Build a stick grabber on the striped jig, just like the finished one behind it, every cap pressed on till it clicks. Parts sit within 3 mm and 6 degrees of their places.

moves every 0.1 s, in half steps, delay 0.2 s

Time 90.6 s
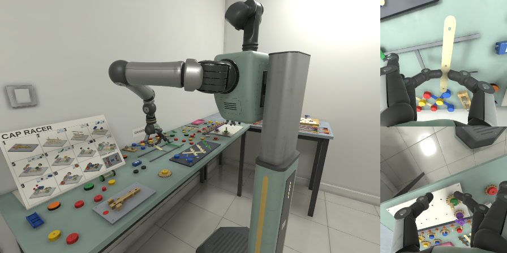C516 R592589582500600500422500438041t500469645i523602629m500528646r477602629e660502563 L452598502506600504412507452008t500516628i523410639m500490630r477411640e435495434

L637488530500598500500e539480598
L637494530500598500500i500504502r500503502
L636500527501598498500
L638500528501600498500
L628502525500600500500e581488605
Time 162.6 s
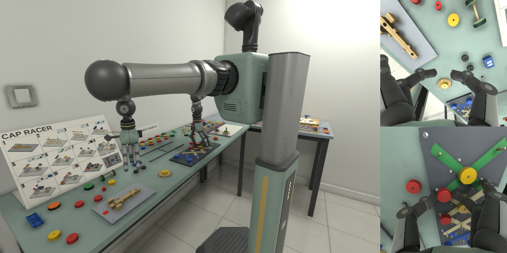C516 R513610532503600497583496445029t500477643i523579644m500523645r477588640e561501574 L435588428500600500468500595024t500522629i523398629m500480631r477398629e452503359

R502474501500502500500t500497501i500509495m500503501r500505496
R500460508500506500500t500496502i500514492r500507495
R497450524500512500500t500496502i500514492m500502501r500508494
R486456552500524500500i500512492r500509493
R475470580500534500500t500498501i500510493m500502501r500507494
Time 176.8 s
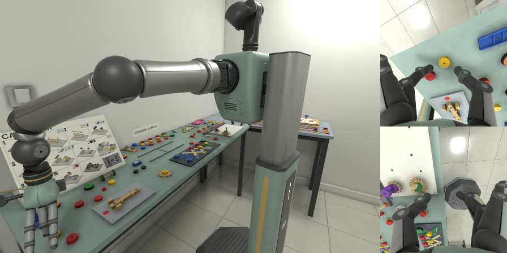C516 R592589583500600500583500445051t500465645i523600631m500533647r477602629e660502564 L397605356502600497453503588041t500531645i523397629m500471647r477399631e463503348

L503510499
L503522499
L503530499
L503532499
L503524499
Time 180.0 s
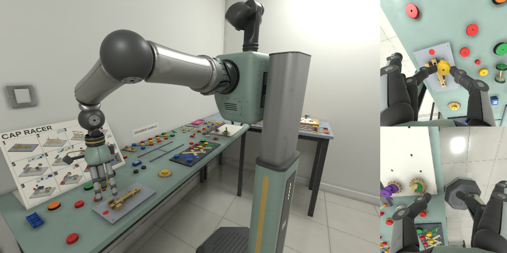C516 R592589583500600500583500445051t500465645i523600631m500533647r477602629e660503564 L426591394502600496441504581022t500521644i523415642m500481646r477412640e468493345

L583500605501488498500
L559498575501492498500i500503501
L532500539
L519500520501498498500i500503501
L517500518502496501500
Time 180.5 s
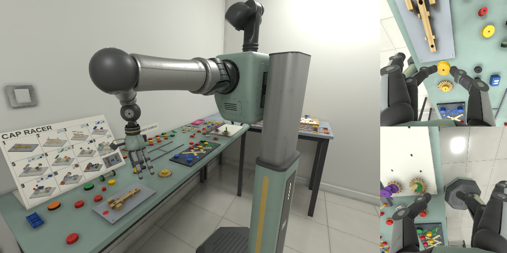C516 R592589583500600499583500445051t500465645i523600631m500533647r477602629e660503564 L445592420502600497434504575022t500521644i523421644m500481646r477412640e457499353

L517498520
L516498522500498500500
L516500522501498498500
L519500520501498498500
L521500521500498500500
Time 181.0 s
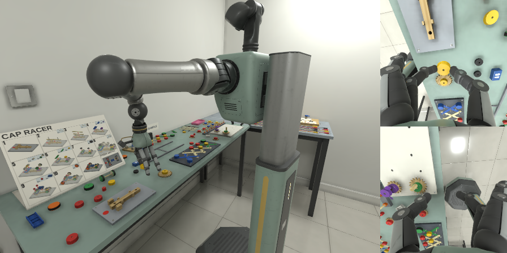C516 R592589583500600500583500445051t500465645i523600631m500533647r477602629e660503563 L449592425502600498432503573022t500521644i523422645m500481646r477412640e454502357

L521500525500498500500e480512525
Re497496501 L536500547500496500500e463502551
L555500572500492500500e442500585
L574496598500490500500e424490629
Re497498501 L589494618499488502500e417468675
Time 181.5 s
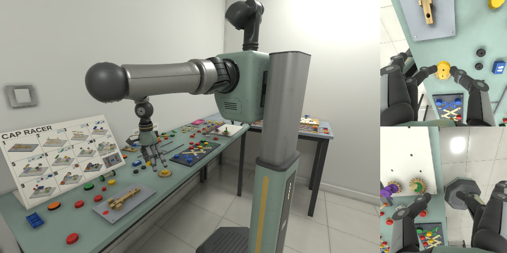C516 R592589583500600499583500445051t500465645i523600631m500533647r477602629e660502564 L456592433503600498430503572022t500521644i523422645m500481646r477412640e447505367

L587496613499488502500e438452686
L586498608498488499500e463458694
L583498605501488498500e492462688
R501496496 L580502600501488498500e513466676
L571510589501488498500e522486645
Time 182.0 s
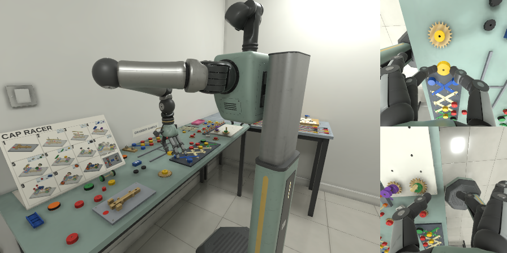C516 R592589583500600499583500445051t500465645i523600631m500533647r477602629e660503563 L478592464502600497423503564022t500521644i523422645m500481646r477412640e433495418

L559526573501490498500e527514615
L544538553503492499500
L527542534503494499500
L514536517
L505522504
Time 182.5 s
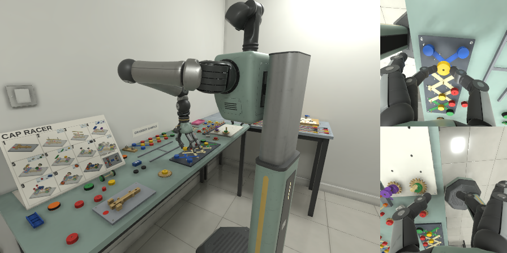C516 R592589583500600499583500445051t500465645i523600631m500533647r477602629e660502563 L495599485503600498417504556022t500521644i523422645m500481646r477412640e439498447

L503510499
hold
L501500498
hold
hold
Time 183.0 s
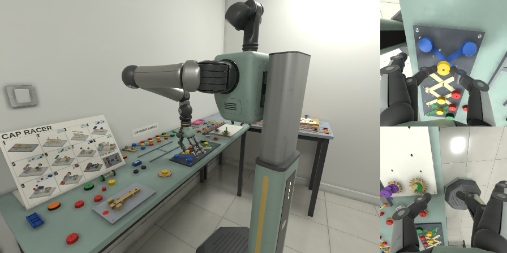C516 R592589583500600499583500445051t500465645i523600631m500533647r477602629e660502563 L496603486503600498417504556022t500521644i523422645m500481646r477412640e439500448

hold
hold
L497498495
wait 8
L496504499
L494510500
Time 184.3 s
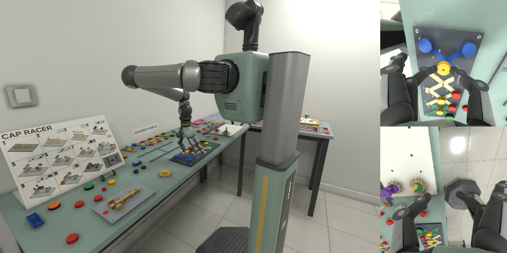C516 R592589583500600499583500445051t500465645i523600631m500533647r477602629e660502563 L495603486503600498417504556022t500521644i523422645m500481646r477412640e439500448

L496512499
L501510498
L501512496
L501512496
L501512498
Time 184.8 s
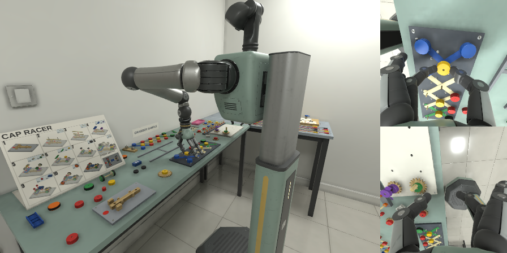C516 R592589583500600499583500445051t500465645i523600631m500533647r477602629e660502563 L495606486503600498417504556022t500521644i523422645m500481646r477412640e439503448

L499512497
L499512497
L501510496
hold
hold
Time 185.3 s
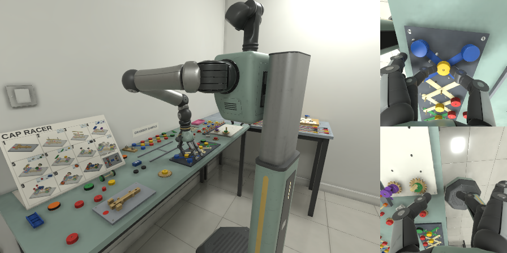C516 R592589583500600499583500445051t500465645i523600631m500533647r477602629e660502563 L495609486503600498417504556022t500521644i523422645m500481645r477412640e439505448

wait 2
L499512497
L499522496
L499528496
L499534496t500467483m500548468
Lt500465480m500550465
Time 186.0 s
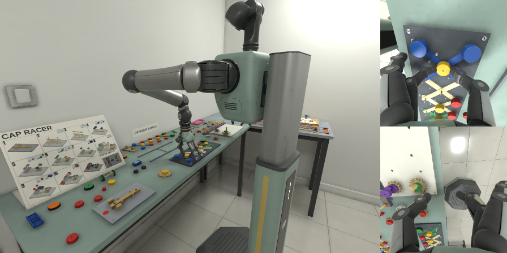C516 R592589583500600500583500445051t500465645i523600631m500533647r477602629e660502563 L495610486503600499417503556022t500520643i523422645m500481644r477412640e439506448

hold
L499528496t500465480m500551465
L500522494
L500516494
L499508496
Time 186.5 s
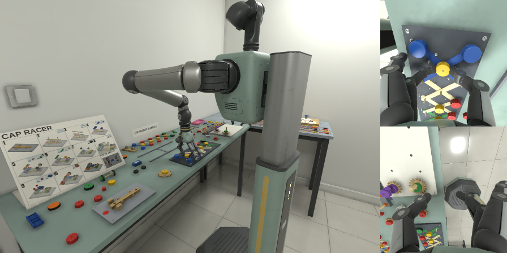C516 R592589583500600499583500445051t500465645i523600631m500533647r477602629e660502564 L495610486503600499417503556022t500519642i523422645m500480643r477412640e439506448

L499500496
L499496496e504490508
L499494496
L501492496t500466481m500552463
hold
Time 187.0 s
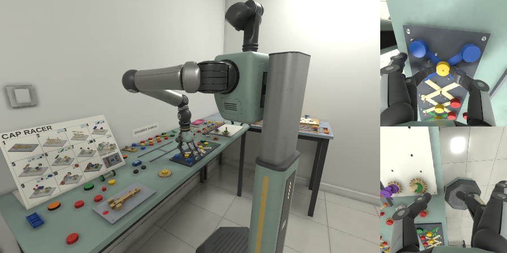C516 R592589583500600499583500445051t500465645i523600631m500533647r477602629e660503563 L494609486503600498417504556022t500519642i523422645m500480645r477412640e439504448

hold
hold
hold
L501502498t500481492m500531486
L501504498t500499500m500501500
L499504497t500501500m500501500
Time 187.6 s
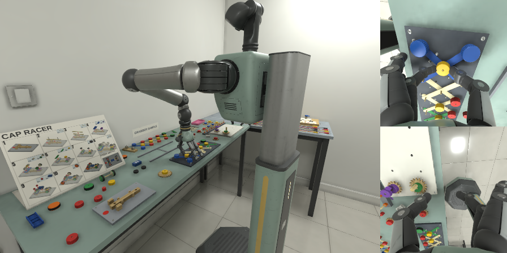C516 R592589583500600499583500445051t500465645i523600631m500533647r477602629e660503563 L495609486503600498417504556022t500520643i523422645m500480645r477412640e439504448

Lm500500499
Lt500500499m500501499
Lt500501500m500500499
Lt500504500m500497500
Lt500504500
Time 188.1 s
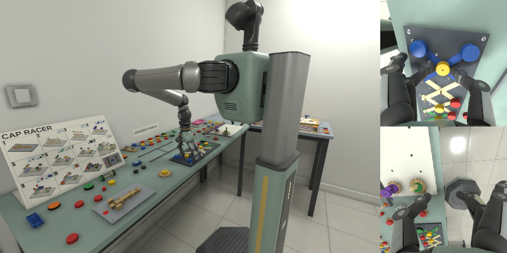C516 R592589583500600499583500445051t500465645i523600631m500533647r477602629e660503563 L494609486503600498417504556028t500522643i523422645m500477645r477412640e439504448

L501488498t500503500
L499472496500498500500t500503501i500490495m500498501r500494496
L489450488500494500500t500504501i500483491m500498501
L473436479500488500500i500484490m500498501r500489492
L444440458500478500500t500503501i500488491m500498501
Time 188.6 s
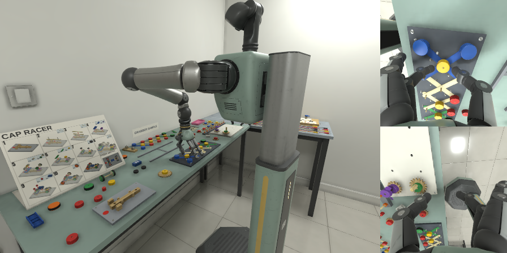C516 R592589583500600499583500445051t500465645i523600631m500533647r477602629e660503563 L493603485503600498416504554035t500527644i523413641m500473646r477408638e438501446

L415452436500472500500t500503501i500491493r500493494
L398472423500468500500t500502501i500492494r500494494e479482351
L388488415500468500500r500496496e493494341
L386496415500468500500r500497498e507500343
L386498415499468502500
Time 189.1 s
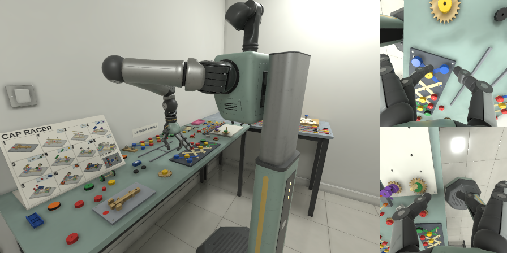C516 R592589583500600499583500445051t500465645i523600631m500533647r477602629e660503563 L470593469504600499405504531041t500530645i523398630m500472647r477402633e433494411

L388500415499468502500r500496496
L386502415499466502500r500497497
L384500414500466500500
L386500416497468501500
L393504421497468501500
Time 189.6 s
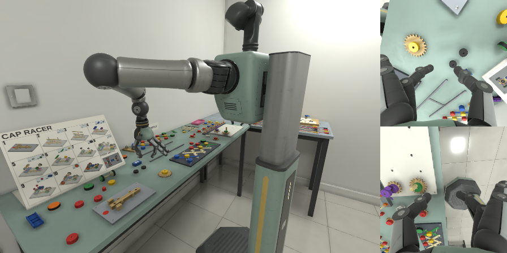C516 R592589583500600499583500445051t500465645i523600631m500533647r477602629e660503563 L439593446504600501400504500041t500530645i523398629m500472647r477398630e441498376

L402510426499468502500
L420524440499472502500
L435538453499474502500
L458544468499480502500
L476540482499488502500
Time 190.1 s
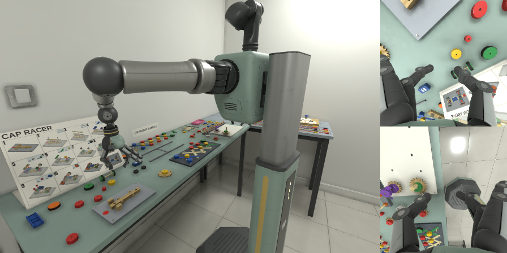C516 R592589583500600500583500445051t500465645i523600631m500533647r477602629e660502563 L414598428504600501404504472041t500530645i523398629m500472647r477398629e446501367

L490526491499494502500e493498508
L499512497e496496505
Le497498503
hold
hold
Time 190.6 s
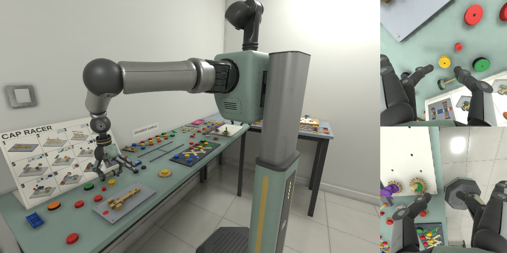C516 R592589583500600499583500445051t500465645i523600631m500533647r477602629e660502563 L410605425503600501406504466041t500530645i523398629m500472647r477398629e445502369

hold
hold
hold
L504498501
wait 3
L501510498
L501520498
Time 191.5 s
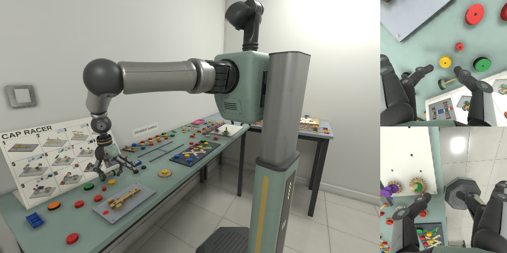C516 R592589583500600500583500445051t500465645i523600631m500533647r477602629e660502563 L411605426503600501406504467041t500530645i523398629m500472647r477398629e445502369

L501528498
L501532498
L501524498
L503512499
hold
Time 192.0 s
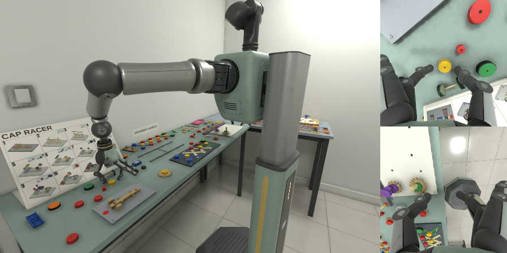C516 R592589583500600500583500445051t500465645i523600631m500533647r477602629e660502563 L411612425503600501406504466040t500530645i523398629m500472647r477398629e444503371

L503506499
hold
Lt500501501
L503504499t500499501m500502500
L503502499t500496501m500506500
L503500497t500492500m500505500
R501498498 L503500497t500495500m500505500
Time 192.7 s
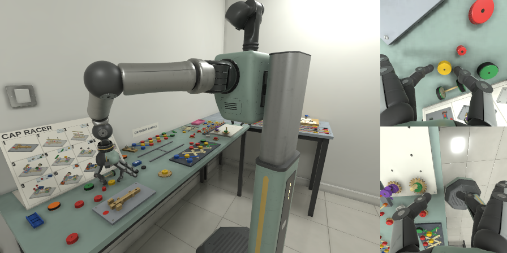C516 R592589583500600499583500445051t500465645i523600631m500533647r477602629e660502564 L410611425502600501406503466036t500529645i523398629m500475647r477398629e444503371

Lt500494500m500505500
Lt500495500m500505500
Lt500495500
Lt500492498m500512496r500501501
L503498499t500479491i500503503m500532484r500505504
L503490499t500468483i500506505m500545470r500506505
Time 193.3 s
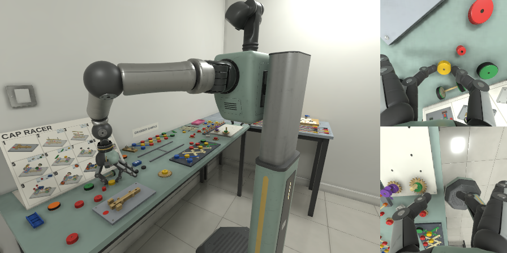C516 R592589583500600500583500445051t500465645i523600631m500533647r477602629e660502563 L411611425503600501406503467026t500524645i523398629m500479647r477398629e444503370

L504476499t500472486i500508506m500540476r500506505
L509452505500504500500t500473487i500506505m500540477r500506505
L521432515500508500500i500506505r500507505
L544430534500514500500i500507505r500507504
L569438553500522500500i500505504r500507504
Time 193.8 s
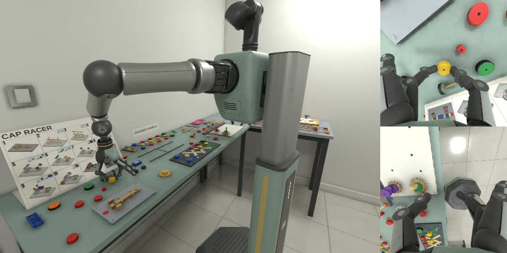C516 R592589583500600500583500445051t500465645i523600631m500533647r477602629e660502563 L412604426503600501405503469022t500521644i523405636m500481646r477406636e446502368

L589454571500526500500i500503502m500540477r500507504
L599472581500526500500t500474488i500503502r500507504
L602486582499526497500r500507504
L607496581499526497500r500507503e463484581
L606498583501526498500e464482598
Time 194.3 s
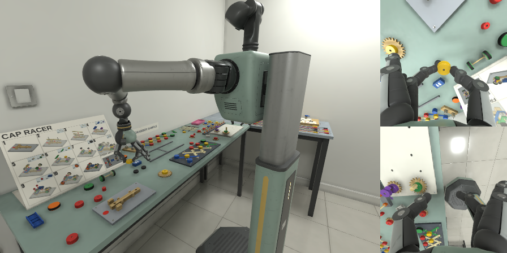C516 R592589583500600500583500445051t500465645i523600631m500533647r477602629e660502564 L433592443502600501401503489022t500521644i523412640m500481646r477417642e441499376

L606498583503526499500e467484607
L607498581501526498500
L605498581501526498500e481488636
L604500582501526498500e492472648
L606498583502526501500e508474657
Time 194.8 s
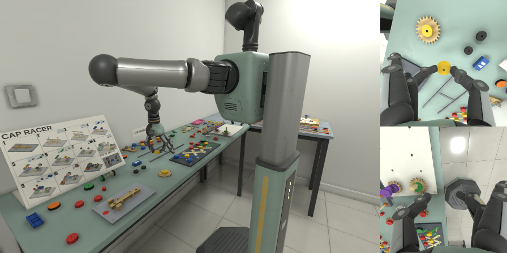C516 R592589583500600500583500445051t500465645i523600631m500533647r477602629e660503563 L462591466503600499401503514022t500521644i523413641m500481646r477423645e433495407

L603498580502526501500e521490649
L603500580501528498500e532500642
L596502576501528498500e543504633
L586510566501526498500e550514616
L569526553500522500500e544520593
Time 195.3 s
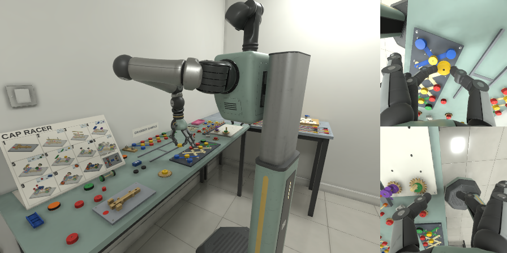C516 R592589583500600499583500445051t500465645i523600631m500533647r477602629e660502563 L490592489503600498408503538022t500521644i523413641m500481646r477423645e440491448

L553540539502520501500
L534542525503514499500
L519536512503508499500
L505522504502504501500
L503512499
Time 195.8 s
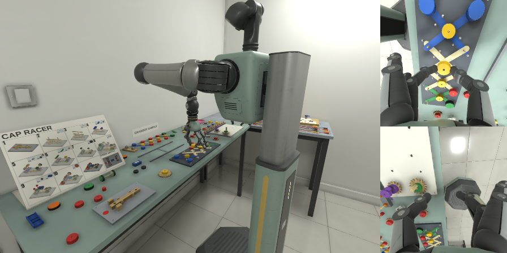C516 R592589583500600499583500445051t500465645i523600631m500533647r477602629e660502563 L506600501503600498416504554022t500521644i523413641m500481646r477423645e449499465

hold
hold
hold
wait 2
L497498497
hold
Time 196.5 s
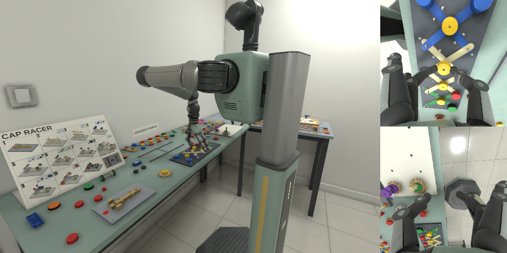C516 R592589583500600499583500445051t500465645i523600631m500533647r477602629e660502563 L506603502502600498417503555022t500521644i523413641m500481646r477423645e449500466

L499500496
hold
hold
L501498498
hold
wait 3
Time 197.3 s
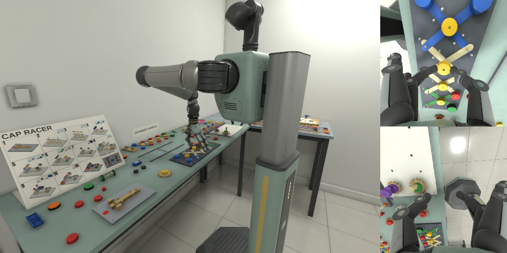C516 R592589583500600499583500445051t500465645i523600631m500533647r477602629e660502563 L506603501502600498417503555022t500521644i523413641m500481646r477423645e449500466

L498502499
L497506503
L497508501
L500510500
L501512498
L499512496
L499512496
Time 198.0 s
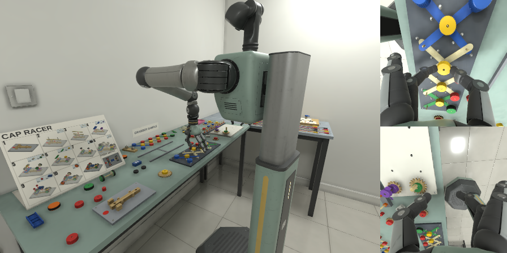C516 R592589583500600499583500445051t500465645i523600631m500533647r477602629e660502563 L506606502502600498417503555022t500521644i523413641m500481646r477423645e449502466

L499512497
L501510498
L501510498
hold
hold
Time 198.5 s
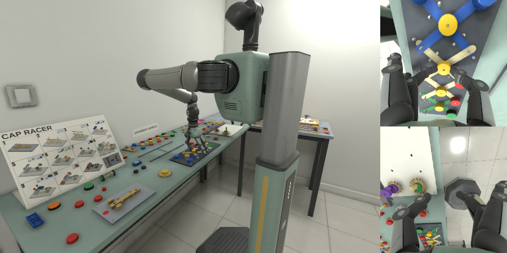C516 R592589583500600499583500445051t500465645i523600631m500533647r477602629e660502563 L506609502502600498417503555022t500521644i523413641m500481646r477423645e450504466

hold
hold
L499512496
L499522496
L499530496
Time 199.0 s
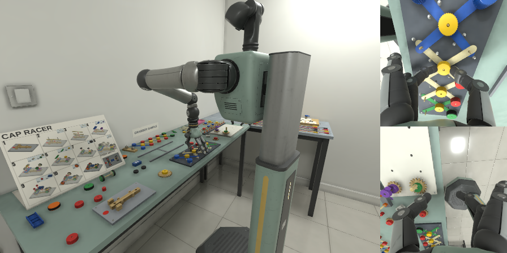C516 R592589583500600499583500445051t500465645i523600631m500533647r477602629e660502563 L506609502502600499417503555022t500521644i523413641m500481646r477423645e449504466

L499534496t500472487m500542476
Lt500466482m500547470
L499532496498500499500t500464480m500550466
L499528496m500551465
L500522494t500464480
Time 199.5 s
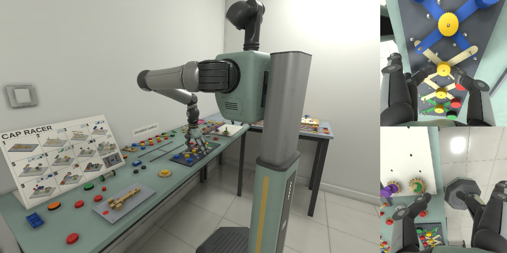C516 R592589583500600500583500445051t500465645i523600631m500533647r477602629e660502564 L506610502503600499417503555022t500521643i523413641m500481643r477423645e449505466

L499516496
L499508496
L499502496
L499496496
L499494496m500552463
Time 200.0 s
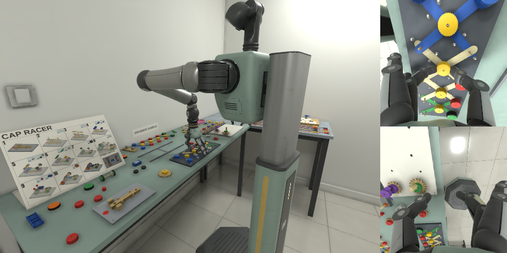C516 R592589583500600499583500445051t500465645i523600631m500533647r477602629e660502564 L506610502503600498417503555022t500520643i523413641m500481644r477423645e449505466

L499492497
hold
hold
hold
hold
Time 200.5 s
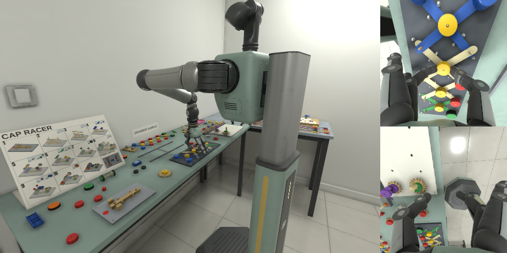C516 R592589583500600499583500445051t500465645i523600631m500533647r477602629e660502563 L505608502503600498417503555022t500520643i523413641m500481645r477423645e449504466

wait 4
Lm500552461
hold
hold
hold
L501502496t500475489m500539479
L501504496t500494498m500511497
L499504497t500501500m500500501
L499502497
Lm500500499
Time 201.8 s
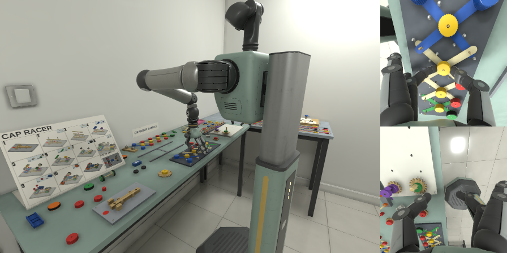C516 R592589583500600499583500445051t500465645i523600631m500533647r477602629e660502563 L506609502503600498417503555025t500522644i523413641m500479646r477423645e449505466

Lt500500499m500500499
L501500498t500503500i500499499m500497499r500498499
L501498498t500507501i500493495m500494500r500489495
L501488498t500508501i500491494m500493500r500486492e503486505
L499474496t500505501i500490492m500495501r500484490
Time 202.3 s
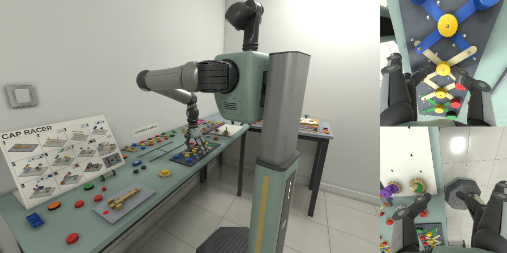C516 R592589583500600499583500445051t500465645i523600631m500533647r477602629e660502563 L505609502503600498417503555032t500525643i523412640m500476645r477419643e449505466

L491452489500502500500i500491493m500498501r500486490
L480434477500504500500t500501501i500493494r500489492
L457436451500506500500i500495496r500493495
L432446429500510500500r500496497
L416466411500510500500i500498498e447468381
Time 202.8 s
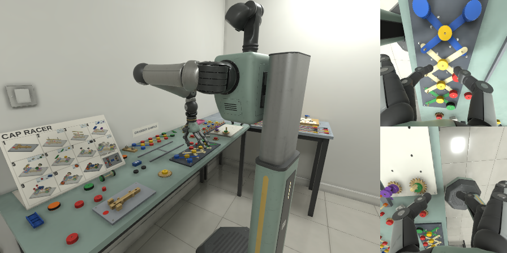C516 R592589583500600499583500445051t500465645i523600631m500533647r477602629e660503563 L500596497502600498418503558041t500530645i523399631m500471646r477399630e444495458

L409482403500510500500e452478364
L405492400500510500500e463492350
L407498402500510500500i500498498e476502346
L407500402500510500500e492506343
L405500400498510499500e508512345
